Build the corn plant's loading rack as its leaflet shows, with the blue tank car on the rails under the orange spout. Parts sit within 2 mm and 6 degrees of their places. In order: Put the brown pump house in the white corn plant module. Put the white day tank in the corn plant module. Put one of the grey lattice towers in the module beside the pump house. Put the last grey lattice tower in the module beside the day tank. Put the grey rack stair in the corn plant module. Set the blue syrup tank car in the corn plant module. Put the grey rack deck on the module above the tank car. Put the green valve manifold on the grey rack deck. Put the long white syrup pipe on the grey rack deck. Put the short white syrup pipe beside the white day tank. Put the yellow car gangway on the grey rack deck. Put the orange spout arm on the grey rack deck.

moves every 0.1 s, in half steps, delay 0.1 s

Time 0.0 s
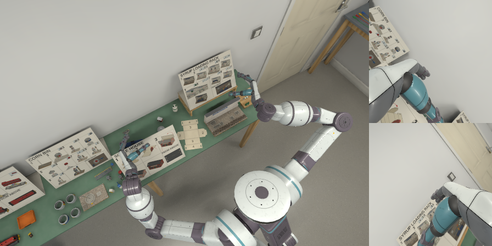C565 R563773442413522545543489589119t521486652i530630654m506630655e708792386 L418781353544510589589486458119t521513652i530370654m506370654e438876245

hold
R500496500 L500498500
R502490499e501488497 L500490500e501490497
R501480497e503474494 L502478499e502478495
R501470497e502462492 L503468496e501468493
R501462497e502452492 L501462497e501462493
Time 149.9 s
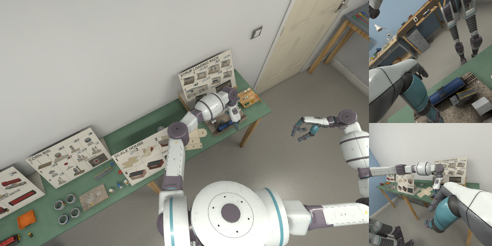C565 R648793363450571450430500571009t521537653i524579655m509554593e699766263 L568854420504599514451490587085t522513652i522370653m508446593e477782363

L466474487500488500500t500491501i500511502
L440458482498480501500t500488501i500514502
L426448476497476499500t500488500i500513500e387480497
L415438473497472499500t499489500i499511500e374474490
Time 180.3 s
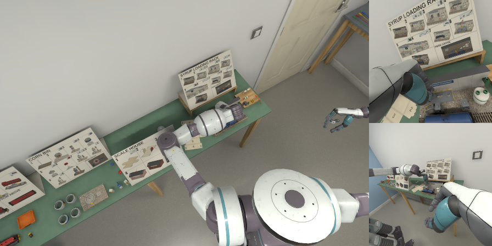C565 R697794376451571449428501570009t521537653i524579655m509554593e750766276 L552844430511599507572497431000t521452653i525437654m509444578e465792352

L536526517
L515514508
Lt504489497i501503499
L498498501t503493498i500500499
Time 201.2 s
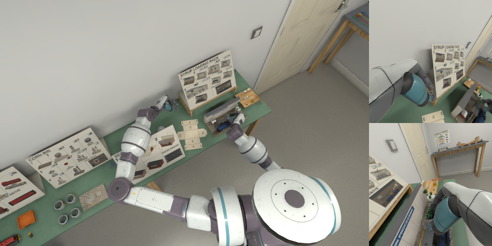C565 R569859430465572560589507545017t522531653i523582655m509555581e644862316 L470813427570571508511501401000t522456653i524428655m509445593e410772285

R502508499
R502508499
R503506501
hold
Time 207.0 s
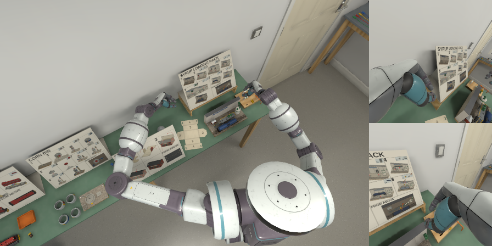C565 R594830462453587517535501594013t521535653i523581655m509554593e679831348 L467812432570571508511501401000t522456653i524428655m509445593e407772290

hold
R495506507
hold
hold
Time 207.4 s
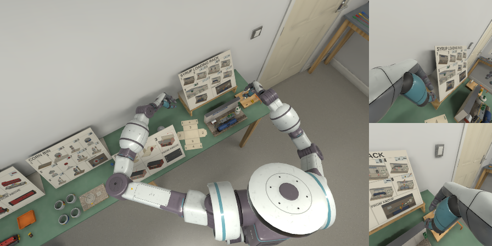C565 R594832463453587516535501594013t521535653i523581655m509554593e679831348 L466814433570571508511500401000t522456653i524428655m509445593e407772290

hold
R506508508501494497500
R512518523500488496500
R520530537501480493500
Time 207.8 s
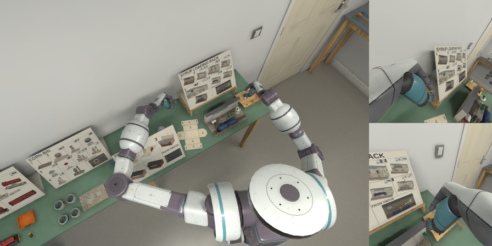C565 R594831462453587516533501594013t521535653i523581655m509554593e679830348 L467813432570571508511501401000t522456653i524428655m509445593e407772290

R528536544502474492500
R535542547503470489500
R537544553503468489500
R537546555503468489500
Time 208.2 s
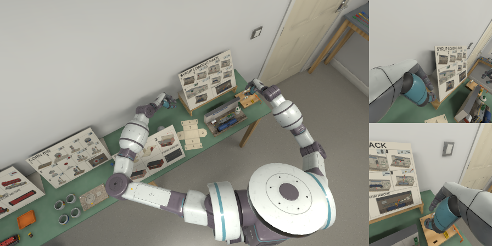C565 R599839470457590508517499599013t521535653i523581655m509554593e682827350 L467813432570571508511500401000t522456653i524428655m509445593e407772290

R535548556503468489500
R535548556505468488500
R537546555505468488500
R536548554503466489500
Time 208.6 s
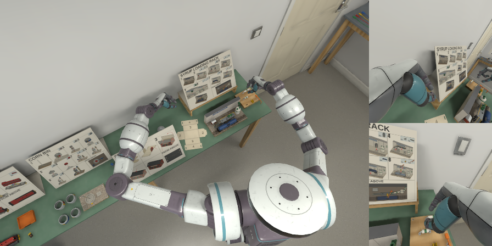C565 R607848481463593500493497600013t521535653i523581655m509554593e682821355 L466813432570571508511500401000t522456653i524428655m509445593e407772290

R536546554503468489500
R532544551503470489500
R528538544503474489500
R521528534502480492500
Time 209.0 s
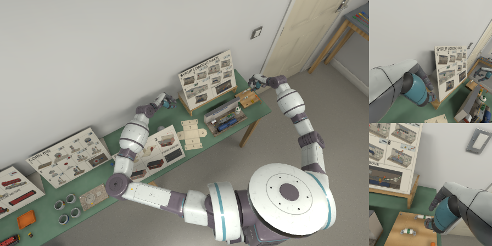C565 R615859492471595493467497594013t521535653i523581655m509554593e673814365 L467813432570571508511500401000t522456653i524428655m509445593e407772290

R515518524503488494500
R508510511503494496500
hold
hold
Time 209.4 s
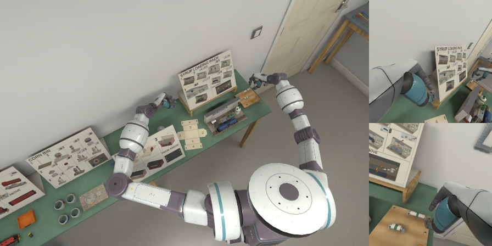C565 R617863496474596492459497591013t521535653i523581655m509554593e670812368 L466813432570571508511500401000t522456653i524428655m509445593e407772290

hold
hold
R488504495
R475508488
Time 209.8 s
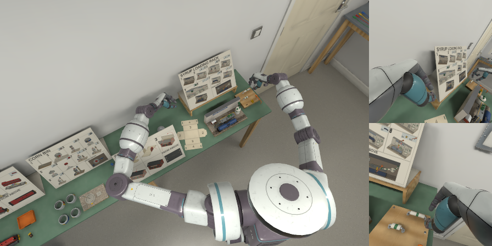C565 R617862496475596492459496591013t521535653i523581655m509554593e670812368 L467813432570571508511501401000t522456653i524428655m509445593e407772290

R465512482
R463512481500498500500
R473518487
R483522493
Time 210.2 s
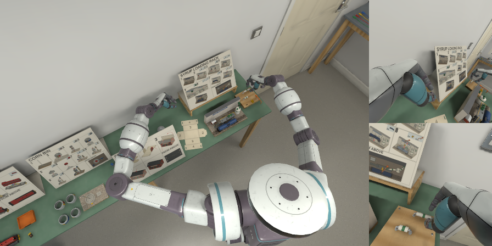C565 R611865493475596492459496591013t521535653i523581655m509554593e669815367 L467813432570571508511501401000t522456653i524428655m509445593e407772290

R495524498
R497522499
R500514500
hold
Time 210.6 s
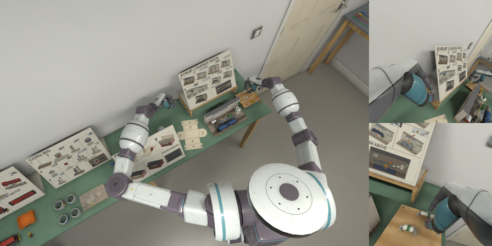C565 R609869493475596492458497591013t521535653i523581655m509554593e668817366 L467813432570571508511500401000t522456653i524428655m509445593e407772290

hold
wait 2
Rt500502500i500499500
Rt500506500i500496500
hold
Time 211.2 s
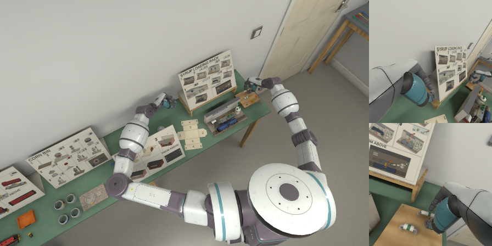C565 R609870493475596492458496591013t521535653i523581655m509554593e668817366 L466813432570571508511501401000t522456653i524428655m509445593e407772290

Rt500505500i500496500
Rt500505500i501496500
Rt500504500i501496500
Rt500504500i501496500
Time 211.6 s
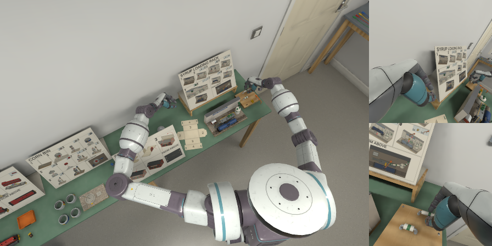C565 R609870493475596492458496591004t521541653i524576655m509554593e668817366 L466813432570571508511501401000t522456653i524428655m509445593e407772290

Rt500505500i500496500
Rt500501500i499500500
Rt500504498i500496498m500500498
Rt501508497i502491497m500499496
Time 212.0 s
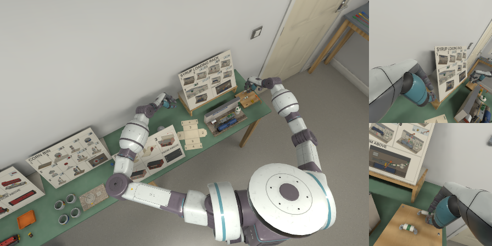C565 R609869493475596492458496591000t521544654i524574655m509554593e668817366 L467813432570571508511501401000t522456653i524428655m509445593e407772290

Rt501511496i502488496
Ri502490497m500500496
Rm500500496
Rm500500496
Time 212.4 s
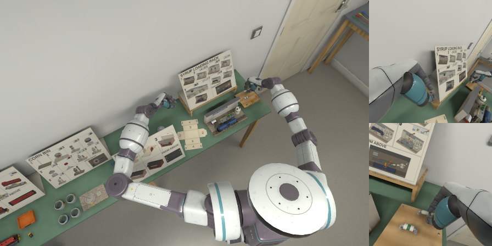C565 R609870493475596492458496591000t522546653i524573654m509554588e668817366 L467813432570571508511500401000t522456653i524428655m509445593e407772290

Ri501490497m500500496
Rm500500496
R499498498
R499486498m500500496
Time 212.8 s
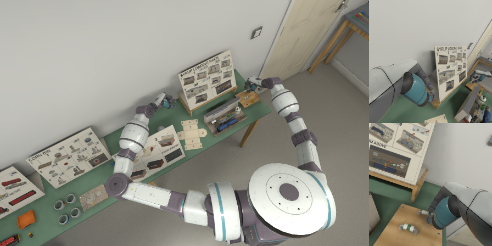C565 R609870493475596492458496591000t522546653i524573654m509554583e668817366 L467813432570571508511501401000t522456653i524428655m509445593e407772290

R500472500
R498462496
R497460490m500501498
R489450476500496500500
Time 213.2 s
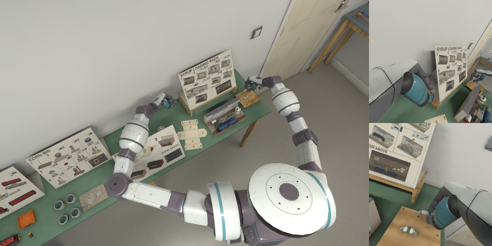C565 R609865492475596492458496591000t521546653i524573655m509554580e669815366 L466813432570571508511501401000t522456653i524428655m509445593e407772290

R481436465501494502500e534490491
R475422454501494502500
R473418446501492502500
R467422434499492503500
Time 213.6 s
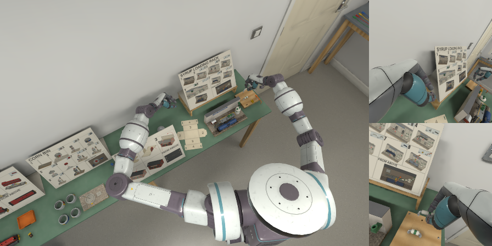C565 R606852486475596493456495590000t521546653i524573655m509555579e676814364 L467813432570571508511501401000t522456653i524428655m509445593e407772290

R461434423499490503500
R458456414499490503500
R454478407500490504500
R453500400499492503500
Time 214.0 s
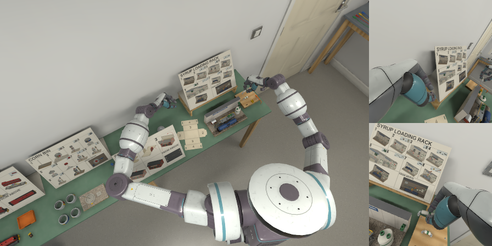C565 R597838469474596492450494587000t521546653i524573655m509555579e685816357 L466813432570571508511501401000t522456653i524428655m509445593e407772290

R453508400499492503500
R453512400499492503500
R453518405499490503500e523522463
R450528425499490503500
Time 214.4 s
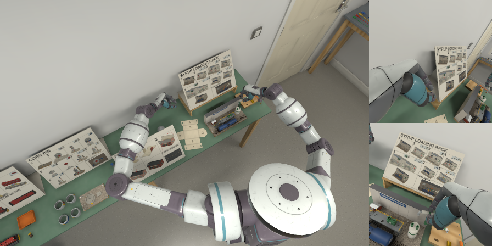C565 R589839451473596492447492584000t521546653i524573655m509555579e689820351 L467813432570571508511501401000t522456653i524428655m509445593e407772290

R454538448501492502500
R460542476499494503500
R471536493
R486520503
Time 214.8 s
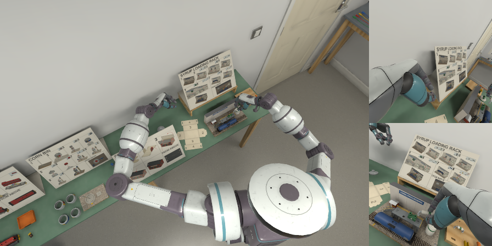C565 R579847440473596491442491581000t521546653i524573655m509555579e688826346 L466813432570571508511501401000t522456653i524428655m509445593e407772290

hold
hold
hold
hold
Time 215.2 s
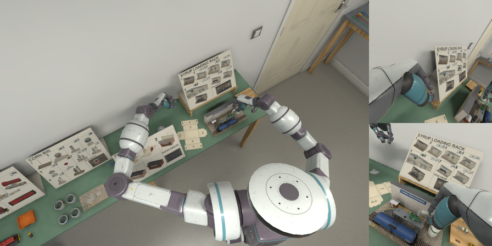C565 R578849440472596491442491581000t521546653i524573655m509555579e687826346 L467813432570571508511501401000t522456653i524428655m509445593e407772290

hold
hold
hold
R499502498503502501500
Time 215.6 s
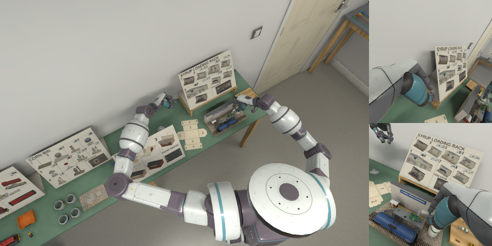C565 R578849440472596491442491581000t521546653i524573655m509555579e688826346 L466813432570571508511500401000t522456653i524428655m509445593e407772290

R498502496506504503500
R497506495
R498508496504502503500
hold
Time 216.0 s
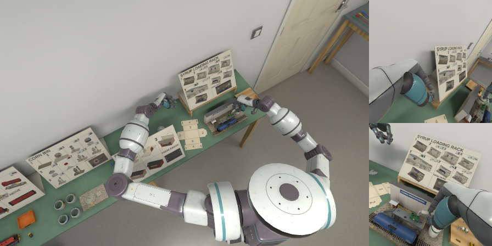C565 R578850439471595494444488582000t521546653i524573655m509555579e688827345 L467813432570571508511501401000t522456653i524428655m509445593e407772290

hold
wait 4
R503502501500502500500
R503504501
R502506499
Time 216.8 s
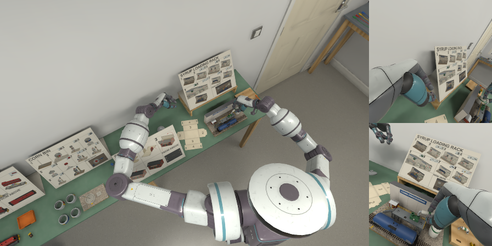C565 R578850439470595495444487582000t521546653i524573655m509555579e688828344 L466813432570571508511501401000t522456653i524428655m509445593e407772290

R500506500
R500506500
R500506500
R500506500
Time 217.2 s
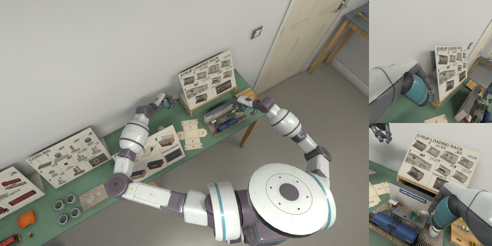C565 R578851439470595495445487582000t521546653i524573655m509555579e688828343 L467813432570571508511501401000t522456653i524428655m509445593e407772290

R500506500
R500506500
hold
hold
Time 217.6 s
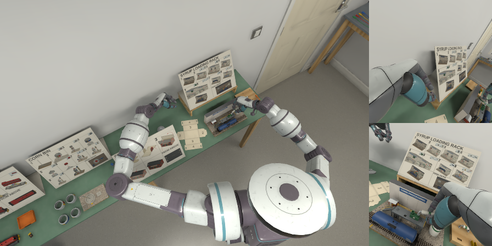C565 R578853439470595495445487582000t521546652i524573655m509555579e688829343 L467813432570571508511501401000t522456653i524428655m509445593e407772290

hold
Rt501504499i501494498
Rt500501500i500499500
Rt500499500i500501500
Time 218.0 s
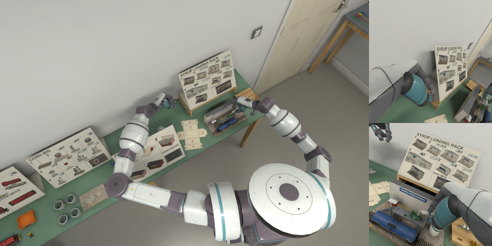C565 R578853439470595495445487582000t521545653i524573655m509555579e688829343 L467813432570571508511501401000t522456653i524428655m509445593e407772290

hold
Rt500499500i500501500
Rt500499500i500501500
Rt500497500i499503500
hold
Rt501497500m500500502
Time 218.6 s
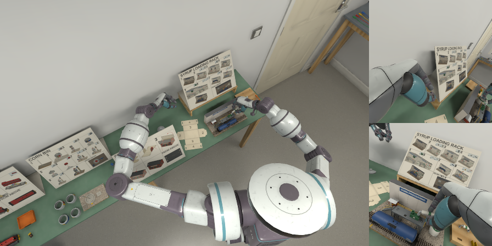C565 R578853439470595495445487582003t521543653i524576655m509555579e688829343 L467813432570571508511500401000t522456653i524428655m509445593e407772290

Rt500497500m500500505
R500494500m500499505
R501484502m500499509
R503472501m500501506
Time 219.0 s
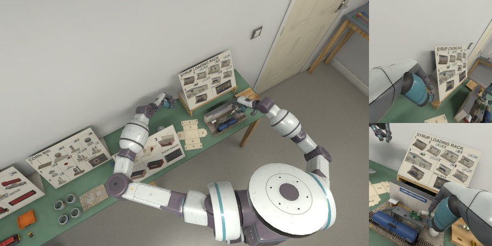C565 R578852439470595495445487582006t521539653i523578655m509554584e688829343 L467813432570571508511500401000t522456653i524428655m509445593e407772290

R505468502m500501505
R509466504m499500503
R514460509m499500503 L500500500
R518462513
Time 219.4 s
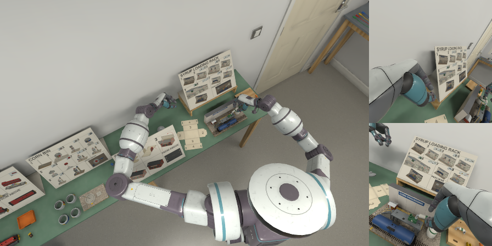C565 R579845440470595495445487582006t521539653i523578655m509554590e689827344 L466813432570571508511501401000t522456653i524428655m509445593e407772290

R520472516m500500502
R516488512
hold
hold
